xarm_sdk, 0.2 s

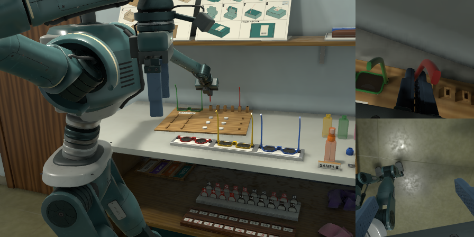R 252 -386 1199, 0 0 -100, -2 -100 0, 110. L 384 800 906, 17 73 -67, 97 -23 0, 4. Base. Camera 318 -1005 1365, -6 95 -31, 100 4 -5
right.set_servo_cartesian([252.2, -386.4, 1199.2, 180.0, 0.0, -1.3])
right.set_gripper_position(850)
left.set_servo_cartesian([384.1, 799.7, 906.2, 179.9, -48.2, 77.0])
left.set_gripper_position(29)
base.move(0.0, 0.0, 0.0)

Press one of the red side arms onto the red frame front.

left.set_servo_cartesian([377.2, 767.1, 917.1, 179.9, -48.2, 77.0])
left.set_gripper_position(0)
base.move(0.1, 0.0, 0.0)
